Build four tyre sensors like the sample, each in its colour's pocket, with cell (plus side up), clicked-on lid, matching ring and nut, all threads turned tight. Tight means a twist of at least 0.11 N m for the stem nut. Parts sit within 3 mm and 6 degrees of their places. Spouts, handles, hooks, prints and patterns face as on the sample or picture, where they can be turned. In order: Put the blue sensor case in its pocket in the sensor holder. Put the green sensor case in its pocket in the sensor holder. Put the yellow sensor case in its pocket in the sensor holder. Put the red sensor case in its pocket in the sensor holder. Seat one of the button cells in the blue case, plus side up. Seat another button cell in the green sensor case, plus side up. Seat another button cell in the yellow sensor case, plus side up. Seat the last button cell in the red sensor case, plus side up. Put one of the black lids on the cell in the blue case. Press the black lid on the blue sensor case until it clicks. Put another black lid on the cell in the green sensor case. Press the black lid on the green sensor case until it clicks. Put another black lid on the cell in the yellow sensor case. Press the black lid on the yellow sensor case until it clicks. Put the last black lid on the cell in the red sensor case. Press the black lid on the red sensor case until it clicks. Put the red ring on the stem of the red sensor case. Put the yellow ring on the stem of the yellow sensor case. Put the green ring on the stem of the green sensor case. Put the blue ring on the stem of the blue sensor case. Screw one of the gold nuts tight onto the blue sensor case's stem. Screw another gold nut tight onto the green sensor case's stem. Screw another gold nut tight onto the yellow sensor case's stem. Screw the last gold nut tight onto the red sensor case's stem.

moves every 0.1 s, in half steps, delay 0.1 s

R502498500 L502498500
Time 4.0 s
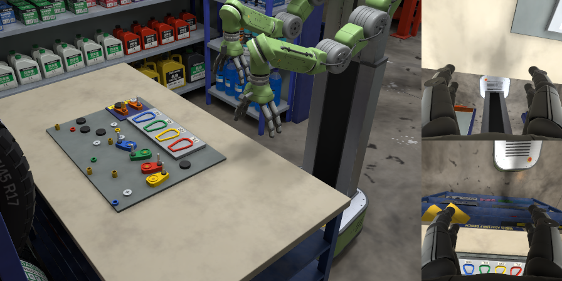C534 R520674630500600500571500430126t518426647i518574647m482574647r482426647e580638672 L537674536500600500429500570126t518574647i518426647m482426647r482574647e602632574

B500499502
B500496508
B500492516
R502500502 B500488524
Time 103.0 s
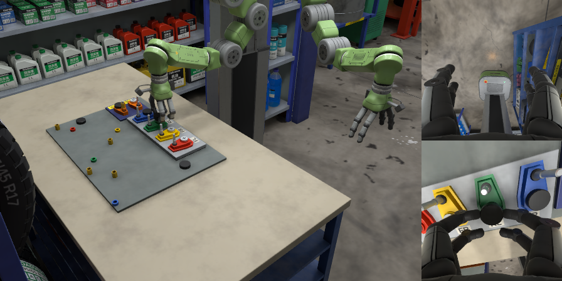C534 R455692578500600500456500590032t518476631i518524631m482520630r482480630e514648623 L636687544500600500414500448126t518574647i518426647m482426647r482574647e615644616

hold
R499506504t500502499
R499512504498498500500i500497499m500501500r500499500
R499516504
R500514502
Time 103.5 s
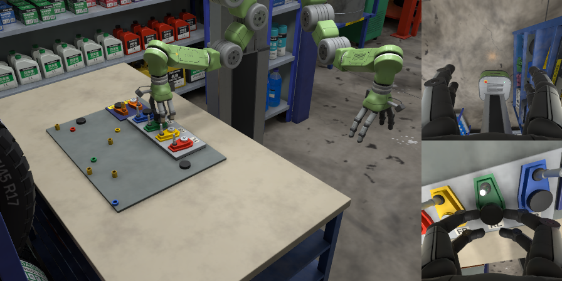C534 R455693578500600500455500589032t518476631i518524631m482520630r482480630e515649624 L636687544500600500414500448126t518574647i518426647m482426647r482574647e615644616

R500512502r500499500
Rt500501500i500498499
Ri500499500
Rt500499500i500501500
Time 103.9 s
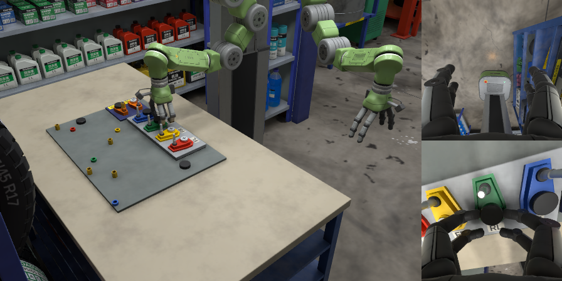C534 R455696578500600500455500589033t518476631i518524631m482521630r482479630e515650624 L636687544500600500414500448126t518574647i518426647m482426647r482574647e615644616

Rt500499500i500501500m500501500r500499500
Rt500498500i500502500m500503500r500498500
Rt500497500i500503500m500504500r500497500
Rt500495500i500505500m500507500r500493500
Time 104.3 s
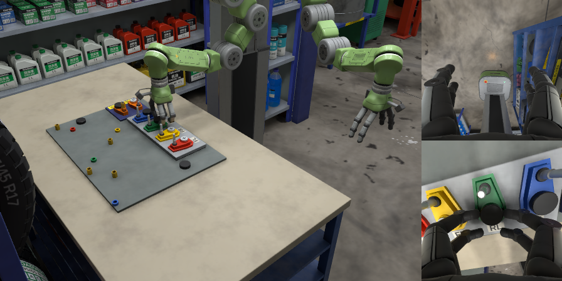C534 R455696578500600500455500589037t518474631i518527631m482523630r482477630e515650624 L636687544500600500414500448126t518574647i518426647m482426647r482574647e615644616

Ri500503499m500506500
hold
Rt500500499
R502496502
R502488502
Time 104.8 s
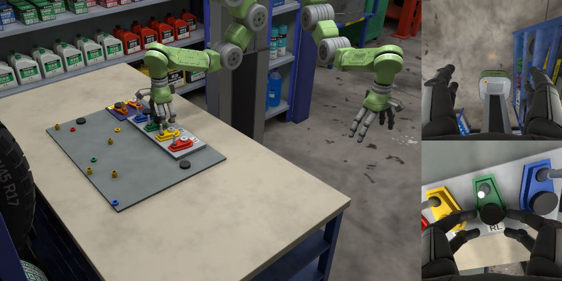C534 R455696578500600500455500589044t518470631i518529631m482529630r482471630e515650624 L636687544500600500414500448126t518574647i518426647m482426647r482574647e615644616

R502480502t500507500i500496500m500496500r500504500
R502480502t500506500i500495500
R502486502i500495500m500495500r500504500
Rt500502500i500495500m500496500r500504500
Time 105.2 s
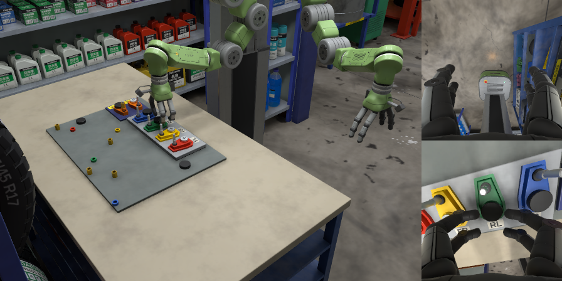C534 R455693578500600499455500589036t518475630i518527630m482527630r482473630e515649624 L636687544500600500414500448126t518574647i518426647m482426647r482574647e615644616

Ri500495500m500496500r500504500
Rt500502500i500495500m500496500r500504500
Rt500502500i500495500m500496500r500504500
Rt500503500i500495500m500496500r500504500
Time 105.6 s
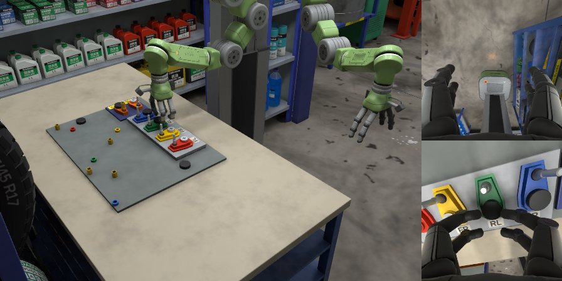C534 R455692578500600500455500589028t518477630i518521630m482522630r482478630e515648624 L636687544500600500414500448126t518574647i518426647m482426647r482574647e615644616

Rt500503500i500495500m500496500r500504500
Rt500504500i500495500m500496500r500504500
R500500502t500504500i500495500m500496500r500504500
R500504502t500504500i500495500m500496500r500504500
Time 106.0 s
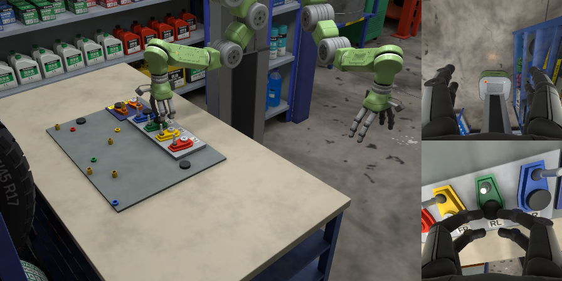C534 R455692578500600500455500589019t518481630i518515630m482517630r482482630e515648624 L636687544500600500414500448126t518574647i518426647m482426647r482574647e615644616

R502510502t500504500i500496500m500496500r500504500
R502514502t500504500i500497500m500496500r500504500
R502516502t500504500m500496500r500504500
R502522502t500503501
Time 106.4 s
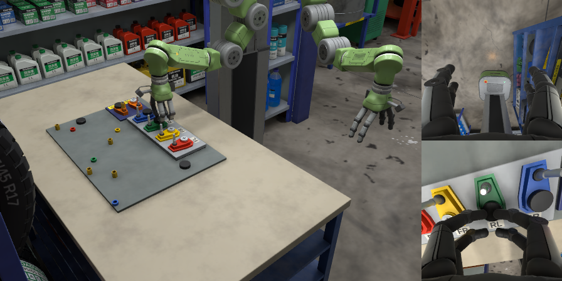C534 R455693578499600499455500589008t518486630i518510629m482513630r482487630e515649624 L636687544500600500414500448126t518574647i518426647m482426647r482574647e615644616

R502526502t500502502r500502501
R501532504t500498502i500499502m500497499r500503499
R501534504t500504499i500489496m500486492r500514492
R501536504t500510495i500482490m500478484r500522483
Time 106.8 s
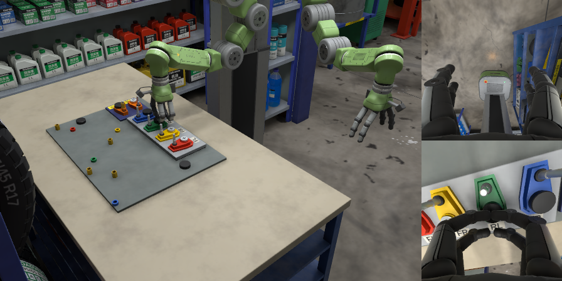C534 R455694578498600498455501589000t518492626i518506626m482510630r482490630e515650624 L636687545500600500414500448126t518574647i518426647m482426647r482574647e615644616

R502534502t500511496i500482491m500480485r500520485
Rt500509498i500485493m500483488r500517488
Rt500508499i500486495m500485490r500515490
Rt500507500i500487496m500486491r500514491
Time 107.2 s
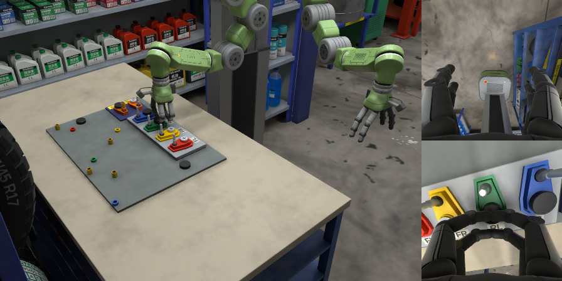C534 R455695578497600498455500589000t518492624i518504624m482505627r482494628e515651624 L636687545500600500414500448126t518574647i518426647m482426647r482574647e615644616

Rt500506500i500488497m500487492r500513492
R503530505t500506501i500489498m500488493r500512493
R503524505t500505501i500490498
R502512502m500489493
R504492503i500491498m500490494r500511494
R504470499503502494500t500504501i500493498m500491495r500509494
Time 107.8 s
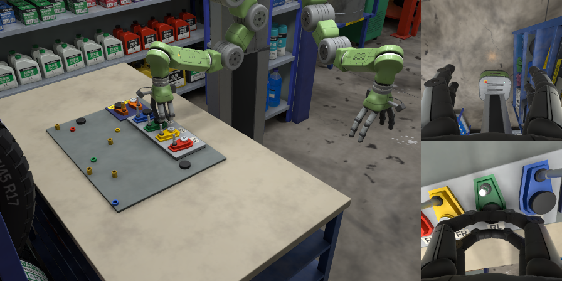C534 R455695578498600498455500589000t518493625i518504625m482505628r482494628e515651624 L636687545500600500414500448126t518574647i518426647m482426647r482574647e615644616

R506446489501506496500t500495502i500504501m500503499r500498499
R516432470500514498500t500483502i500520503m500518502r500482502
R528436446500526500500t500477502i500527503m500526503r500475502
R541448420500538500500t500482502
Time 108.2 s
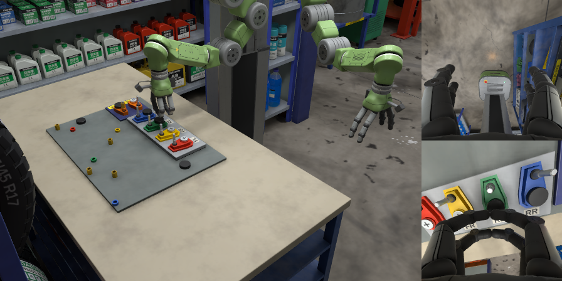C534 R457686575500600500459500591006t518487629i518509628m482509628r482491628e513645623 L635687544500600500414500448126t518574647i518426647m482426647r482574647e615644616

R549464397500546500500r500487501
R552482384500550498500i500505500
R553500378498550498500t500499500e472500432
R553516378498552500500i500501500e479506427 Le500498498
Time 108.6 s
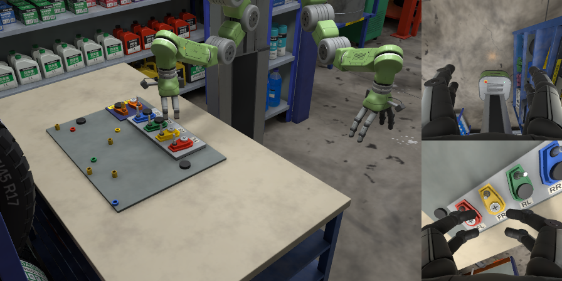C534 R467678552500600501494499600046t518469631i518531631m482531631r482469631e506642610 L636687544500600500414500448126t518574647i518426647m482426647r482574647e615644616

R555530380498552500500e486512424 Le500496500
R552544385496550499500e492518423 Le500494500
R545556399496544499500
R535562419496536499500
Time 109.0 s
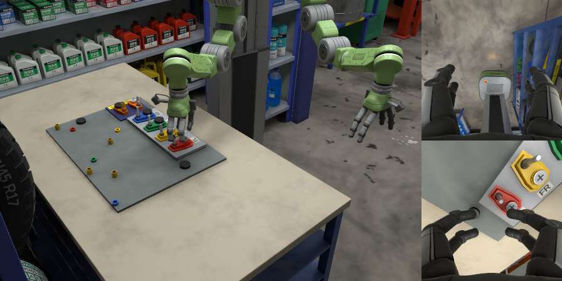C534 R477684530500600501525499597047t518468631i518531631m482531631r482468631e504643598 L636687544500600500414500448126t518574647i518426647m482426647r482574647e615643616

R522558445496526501500
R512546470496516501500
R504530491
R502518500
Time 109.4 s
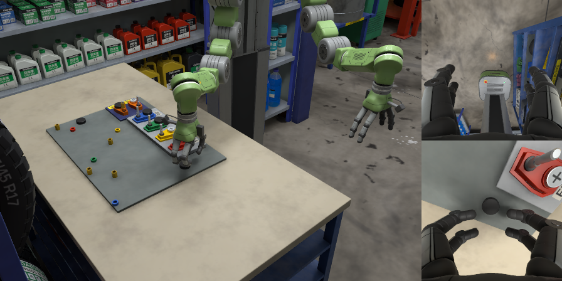C534 R482695516500600501544499590047t518468631i518531631m482531631r482468631e504649589 L636687544500600500414500448126t518574647i518426647m482426647r482574647e615643616

R499508504
hold
hold
R500504502
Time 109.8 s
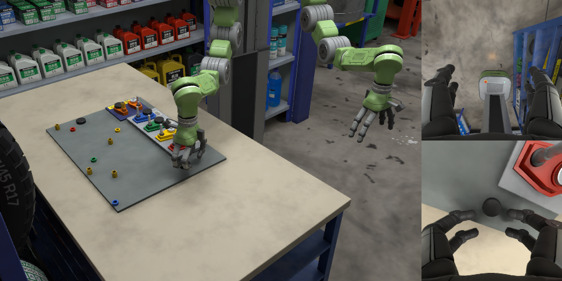C534 R483698516500600500545500590047t518468631i518531631m482531631r482468631e504651589 L636687544500600500414500448126t518574647i518426647m482426647r482574647e615643616

R499510504
R499516504
R499518504
R502518502
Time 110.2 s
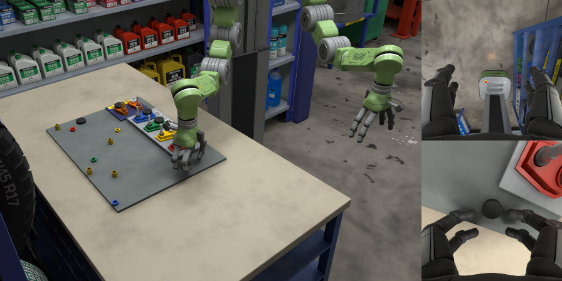C534 R482700516500600500544500590047t518468631i518531631m482531631r482468631e504652589 L636687544500600500414500448126t518574647i518426647m482426647r482574647e615643616

R502514502t500502500i500497500m500497500r500503500
R500510502t500508500i500495500m500495500r500505500
R500506502t500509500i500495500m500495500r500505500
Rt500505500i500495500m500495500r500505500
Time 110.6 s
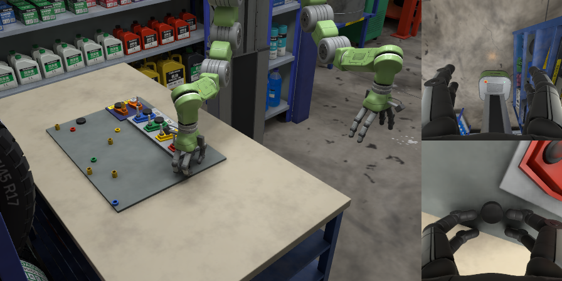C534 R482704516500600500544500590043t518471631i518529631m482529631r482470631e504653590 L636687544500600500414500448126t518574647i518426647m482426647r482574647e615643616

Rt500502500i500495500m500495500r500505500
Rt500497500i500499500m500499500r500501500
Rt500500499i500496499m500497499r500503499
Rt500503497i500494497m500495497r500505497
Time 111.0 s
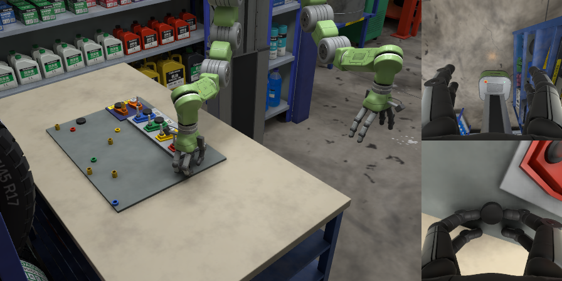C534 R482704516500600500544500590035t518475631i518526631m482524631r482476631e504653590 L636687544500600500414500448126t518574647i518426647m482426647r482574647e615643616

R502492502i500492497m500493497r500507497
R502482502t500506498i500491497m500493497r500507497
R502468502m500495499r500505499
R499454504t500506499r500504500
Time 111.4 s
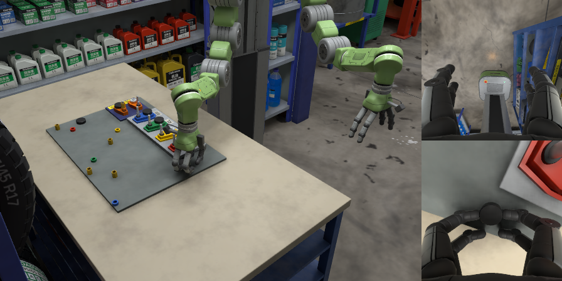C534 R482702516500600500544500590031t518476630i518523629m482517627r482483627e504653590 L636687544500600500414500448126t518574647i518426647m482426647r482574647e615643616

R496440511500496498500i500492498
R488434520500490498500t500505499i500494499m500501501r500499501
R477430536500480500500t500503499i500495499m500503502r500497502
R468432553502470500500i500496499m500504502r500495502
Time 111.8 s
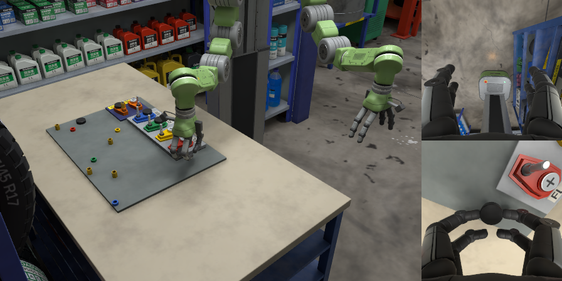C534 R481690518500600499540501592032t518476631i518524630m482516628r482485628e503648590 L636687544500600500414500448126t518574647i518426647m482426647r482574647e615643616

R463438570502462500500t500502499i500496499m500504502
R458448582502458500500i500497499m500503501r500497501e502454555 Le500500498
R463470591500454500500t500502499r500497500
R468492594502454500500i500498499m500502500e515492564
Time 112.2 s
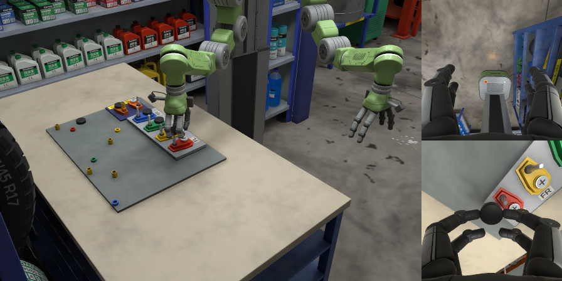C534 R472678535500600499510501600032t518476631i518524631m482520630r482480630e504638602 L636687544500600500414500448126t518574647i518426647m482426647r482574647e615643616

R478524598502454500500t500501499r500498500e522518567
R484544597502454500500t500501500e530528569 Le500500498
R492554590502458500500
R496550577502464500500t500503499i500495498m500498499r500503499
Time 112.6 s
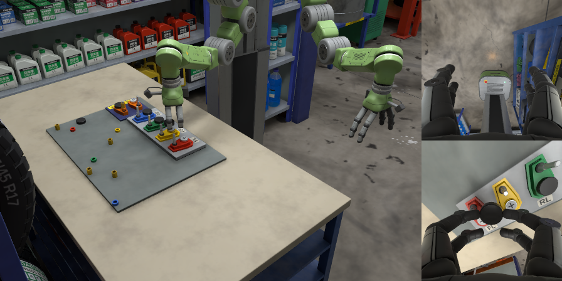C534 R469684552500600499481501598033t518475631i518524631m482521630r482478630e508642613 L636687544500600500414500448126t518574647i518426647m482426647r482574647e615644616

R500540555502474500500t500505498i500493498m500496499r500505499
R500526535500484500500m500495499
R501512516t500506498i500492498r500504499
R501504506502498500500t500504499i500494498m500499500r500501500
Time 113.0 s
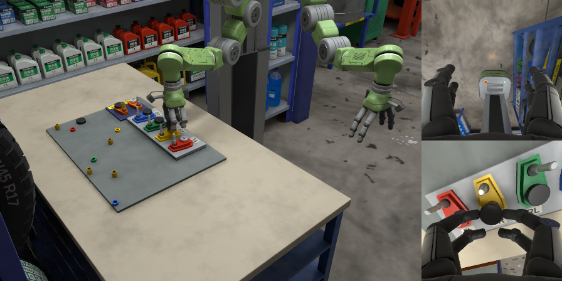C534 R468691562501600499465501594032t518476631i518523630m482518629r482482629e513645622 L636687544500600500414500448126t518574647i518426647m482426647r482574647e615643616

Ri500495499m500501501r500499501
R500498502t500503499i500496499m500503501r500497501
Rt500502499i500497499m500503501r500497501
R499506504m500503501r500497501
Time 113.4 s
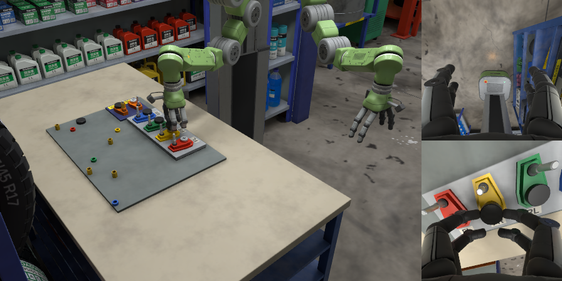C534 R468691562500600500465500594032t518476631i518524631m482519629r482481629e513645622 L636687544500600500414500448126t518574647i518426647m482426647r482574647e615644616

R502514502i500497499
R500518502
R500516502m500501500r500499500
R500514502
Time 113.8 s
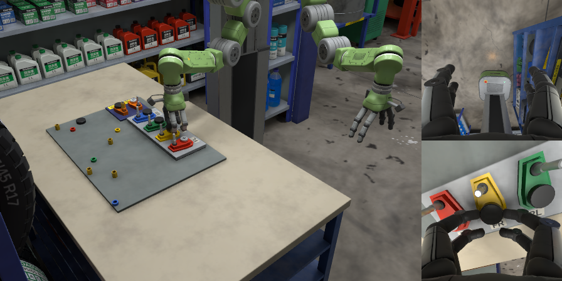C534 R468694562500600500465500594032t518476631i518524631m482520630r482480630e513646622 L636687544500600500414500448126t518574647i518426647m482426647r482574647e615644616

R502508502t500501499i500498499
R502500502t500501500i500499500
Rt500499500i500501500
Rt500499500i500501500m500501500r500499500
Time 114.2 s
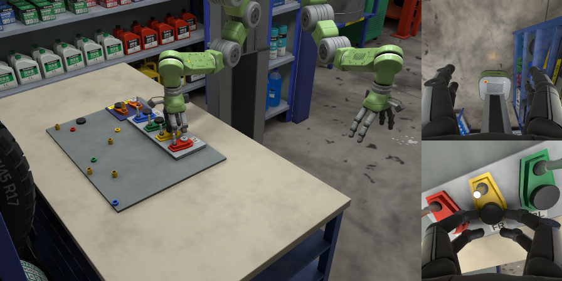C534 R468696562500600500465500594033t518475631i518525631m482521630r482479630e513647623 L636687544500600500414500448126t518574647i518426647m482426647r482574647e615644616

Rt500498500i500502500m500502500r500498500
Rt500497500i500503500m500503500r500497500
Rt500495500i500505500m500507500r500493500
Ri500504499m500507500r500493500
Ri500502499
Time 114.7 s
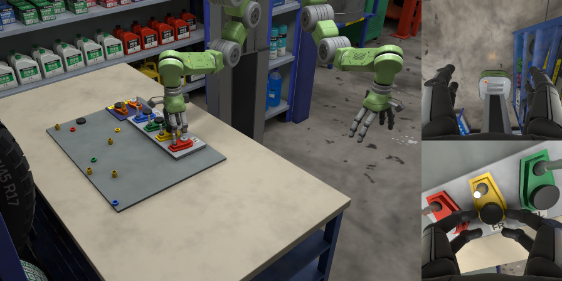C534 R468696562500600500465500594042t518471631i518529631m482526630r482474630e513647622 L636687544500600500414500448126t518574647i518426647m482426647r482574647e615644616

Rt500500499
R500496502t500501500
R500486502
R502480502t500502500i500496500m500496500r500504500
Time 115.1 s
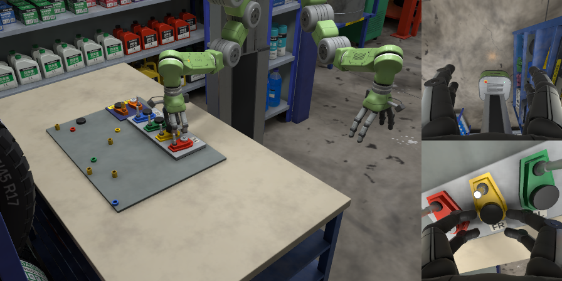C534 R468695562500600500465500594044t518470631i518530631m482530630r482470630e513647622 L636687544500600500414500448126t518574647i518426647m482426647r482574647e615644616

R502480502t500506500i500495500m500495500
R502486500i500495500r500505500
Ri500495500m500495500r500504500
Rt500502500i500495500m500495500r500504500
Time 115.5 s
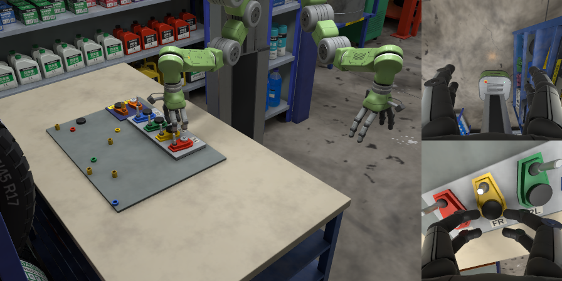C534 R469692562500600500465500594034t518476631i518525630m482525630r482475630e513646622 L636687544500600500414500448126t518574647i518426647m482426647r482574647e615644616

Rt500502500i500495500r500504500
Rt500502500i500495500m500495500r500504500
Rt500503500i500495500m500495500r500504500
Rt500504500i500495500r500504500
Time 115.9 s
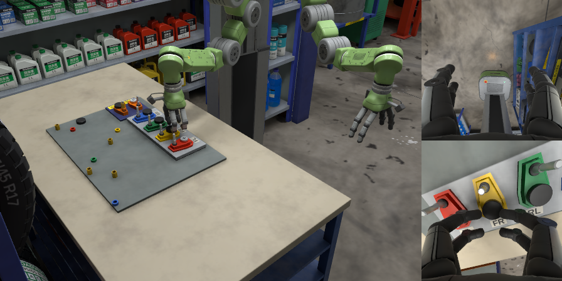C534 R468692562500600500465500594026t518478631i518519630m482520630r482479630e513646622 L636687544500600500414500448126t518574647i518426647m482426647r482574647e615644616

Rt500504500i500495500m500495500r500504500
R500500502t500504500i500495500m500495500r500504500
R500504502t500504499i500495500r500504500
R499510504t500504499i500495500m500495500r500504500
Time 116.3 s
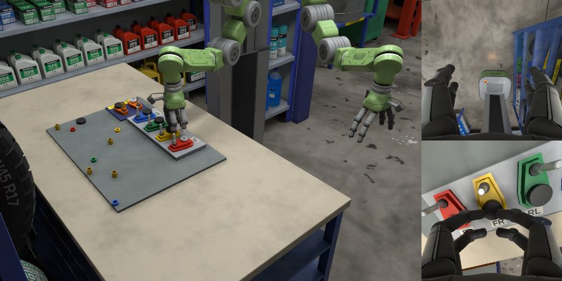C534 R468692562500600500465500594015t518483631i518514631m482514630r482484630e513646622 L636687544500600500414500448126t518574647i518426647m482426647r482574647e615644616

R499514504t500504500r500504500
R502516502t500504500r500504500
R504522503500500500500t500503501r500504500
R501526504t500502502
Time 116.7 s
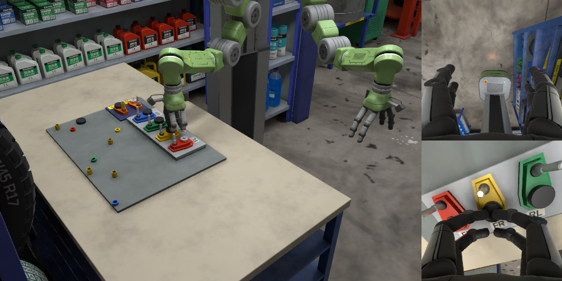C534 R468694561499600499465500594002t518490628i518508628m482510630r482489630e513647622 L636687545500600500414500448126t518574647i518426647m482426647r482574647e615643616

R501532504t500501500i500495499m500492496r500507496
R501534504t500507497i500486493m500481488r500517489
R503534505t500511494i500481489m500477482r500522483
R503534505t500509498i500484493m500482487r500518488
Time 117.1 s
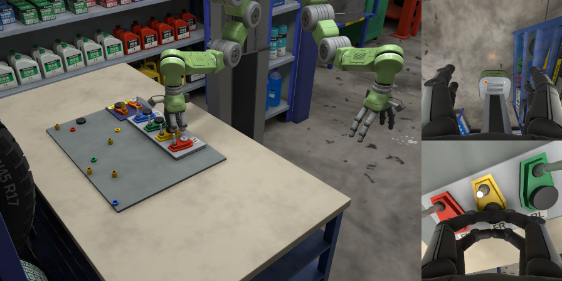C534 R468695561498600498465501594000t518493624i518505624m482505628r482494627e514648623 L636687545500600500414500448126t518574647i518426647m482426647r482574647e615643616

Rt500508499i500485494m500484489r500516490
Rt500506500i500487496m500486491r500514492
Ri500488496m500487491r500513492
Rt500505501i500489498m500488492r500512493
R503530505t500504501i500490498m500489493r500511493
R503526505i500491499r500510494
R503520505t500504502m500490494
